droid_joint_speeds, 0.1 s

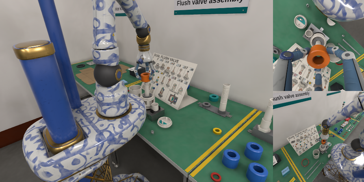R joints -25 3 -3 134 -1 44 -76, 337 107 239, -1 -2 -100, -14 99 -2, 50, tips 0 -33 146, 28 16 146, -29 17 146. Torso joints 587. Base. Camera -211 -572 593, 51 73 -45, 79 -60 -8

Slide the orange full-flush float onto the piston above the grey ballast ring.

[0.02, 0.18, 0.00, 0.11, 0.01, -0.29, -0.03, 0.75, 0.000, 0.000, 0.000, 0.000, 0.000, 0.000, 0.000, 0.000, 0.000, 0.000, 0.000, 0.000, 0.00]
